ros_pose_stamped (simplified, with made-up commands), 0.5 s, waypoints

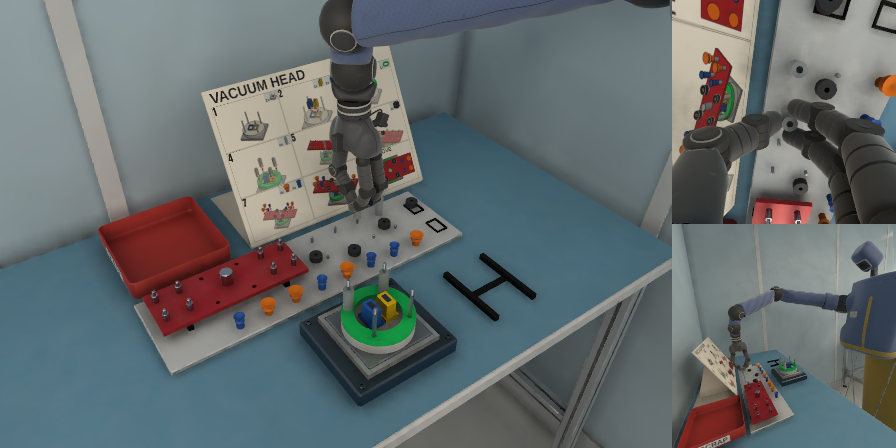R 918 -199 67, -6 -1 -100, -97 -25 6, 1, tips 0 -12 176, 15 12 178, -15 9 177. Base. Camera 101 261 755, 70 -35 -63, -45 -89 0
pose: {position: {x: 0.9184, y: -0.1991, z: 0.0674}, orientation: {x: 0.790, y: -0.612, z: -0.019, w: 0.022}}
gripper: {position: 0.0005}
thumb: {thumb_x: 0.0000, thumb_y: -0.0122, thumb_z: 0.1763}
index: {index_x: 0.0152, index_y: 0.0123, index_z: 0.1781}
middle: {middle_x: -0.0152, middle_y: 0.0093, middle_z: 0.1773}
base: {forward: 0.0000, left: 0.0000, turn_left: 0.000}

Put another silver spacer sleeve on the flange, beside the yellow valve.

pose: {position: {x: 0.8357, y: -0.1791, z: 0.1178}, orientation: {x: 0.790, y: -0.612, z: -0.019, w: 0.023}}
gripper: {position: 0.0000}
thumb: {thumb_x: 0.0000, thumb_y: -0.0071, thumb_z: 0.1742}
index: {index_x: 0.0152, index_y: 0.0078, index_z: 0.1767}
middle: {middle_x: -0.0152, middle_y: 0.0073, middle_z: 0.1771}
base: {forward: -0.0004, left: 0.0006, turn_left: 0.000}
